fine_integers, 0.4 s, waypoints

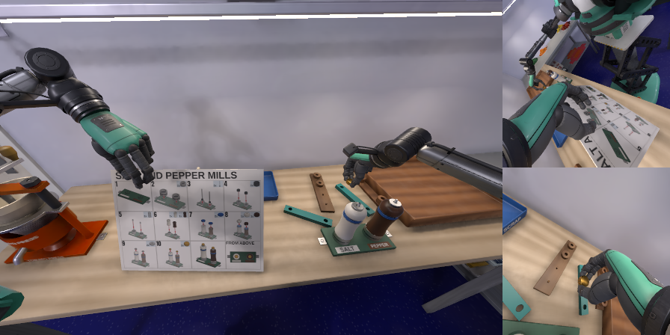R 604 -208 130, 0 -1 -100, 99 13 0, 16, tips 15 30 124, 24 60 125, 6 61 125, -10 43 56, -22 42 51. L 337 334 274, 0 0 -100, 22 98 0, 33, tips 15 -23 124, 24 -71 125, 6 -71 125, -10 -40 66, -22 -39 60. Base. Camera 122 17 509, 77 19 -60, 22 -98 -2
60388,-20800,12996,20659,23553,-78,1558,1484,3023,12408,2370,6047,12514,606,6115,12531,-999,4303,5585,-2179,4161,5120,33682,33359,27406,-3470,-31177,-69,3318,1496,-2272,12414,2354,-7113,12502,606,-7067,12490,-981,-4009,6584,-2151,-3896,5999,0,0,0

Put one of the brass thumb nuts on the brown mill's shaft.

54620,-25974,18386,20644,23542,-99,71,1587,4498,11997,2241,5350,12297,555,5320,12140,-1011,4332,5561,-2140,4160,5122,30510,43014,28239,-3468,-31185,-38,3327,1509,-2257,12414,2332,-7083,12560,633,-7080,12556,-982,-4011,6564,-2123,-3900,6011,-13,58,5
